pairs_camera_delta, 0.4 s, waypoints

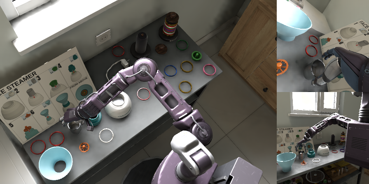R -294 143 1259, -7 40 91, -100 1 -8, 70, tips 13 -2 104, 20 81 106, 5 81 105, -9 33 55, -18 32 50. Base. Camera 1306, 7 -40 -91

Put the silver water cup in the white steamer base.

position x=+0 y=+6 z=+14 rotation rx=+0.0 ry=-0.1 rz=+0.0 grip=+1 thumb thumb_x=+0 thumb_y=+0 thumb_z=+0 index index_x=+0 index_y=+0 index_z=+0 middle middle_x=+0 middle_y=+0 middle_z=+0 ring ring_x=+0 ring_y=+0 ring_z=+0 little little_x=+0 little_y=+0 little_z=+0 | base forward=+0 left=+0 turn_left=+0.0
